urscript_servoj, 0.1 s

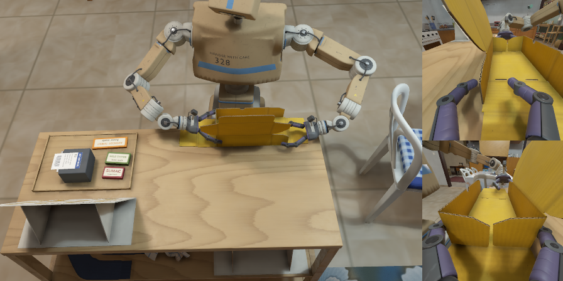R joints 59 38 -53 90 -56 34 133, 405 -54 884, -12 96 -24, 99 13 0, 126, tips 0 -84 139, 0 80 141. L joints 68 67 -79 95 -22 47 146, 434 218 879, 16 -96 -24, -99 -17 0, 55, tips 0 36 146, 0 -36 147. Torso joints 369. Base. Camera 1399 56 2163, -58 -9 -81, -10 99 -4
servoj([1.0293, 0.6633, -0.9263, 1.5740, -0.9713, 0.5986, 2.3209]) # right
rq_move(0) # right
set_thumb([0.000, -0.084, 0.139]) # right
set_index([0.000, 0.080, 0.141]) # right
servoj([1.1833, 1.1773, -1.3779, 1.6568, -0.3906, 0.8248, 2.5451]) # left
rq_move(143) # left
set_thumb([0.000, 0.036, 0.146]) # left
set_index([0.000, -0.036, 0.147]) # left
set_torso([0.369])
set_base([0.000, 0.000, 0.0000])

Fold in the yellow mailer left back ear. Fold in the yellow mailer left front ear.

servoj([1.0266, 0.6615, -0.9370, 1.5620, -0.9722, 0.6017, 2.2988]) # right
set_thumb([0.000, -0.061, 0.148]) # right
set_index([0.000, 0.038, 0.150]) # right
servoj([1.1115, 1.2552, -1.3540, 1.8422, -0.3401, 0.7367, 2.5642]) # left
rq_move(144) # left
